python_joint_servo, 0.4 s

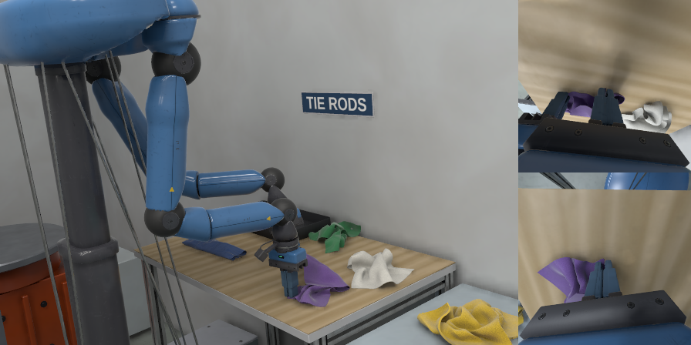R joints 12 -18 104 -1 -86 -23, 316 -267 874, 1 -1 -100, -20 98 -2, 5. L joints -42 17 73 15 -77 -49, 420 -171 929, 0 -34 -94, 100 0 0, 3. Torso joints 845. Base. Camera -632 -1452 1544, 58 78 -22, 79 -61 -9
right.servo_j([0.207, -0.309, 1.820, -0.012, -1.503, -0.407])
right.gripper.move(0.005)
left.servo_j([-0.740, 0.300, 1.276, 0.261, -1.340, -0.858])
left.gripper.move(0.003)
torso.move(0.845)
base.move(0.000, 0.000, 0.000)

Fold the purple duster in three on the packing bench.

right.servo_j([0.220, -0.302, 1.802, -0.017, -1.492, -0.425])
right.gripper.move(0.000)
left.servo_j([-0.740, 0.305, 1.270, 0.261, -1.340, -0.858])
left.gripper.move(0.006)
